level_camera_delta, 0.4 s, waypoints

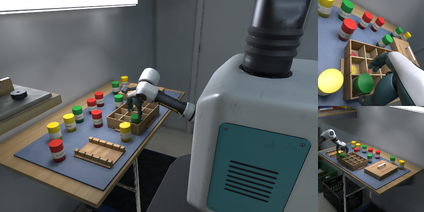R -109 487 862, 0 100 0, -59 0 81, 65, tips 15 7 124, 24 86 126, 6 87 125, -10 40 62, -22 39 57. Base. Camera 603, 0 46 89, 100 -1 0

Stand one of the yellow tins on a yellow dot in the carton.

R465500444499500500501t500500500i500501500m500501500r500500503l501500503 B500500500
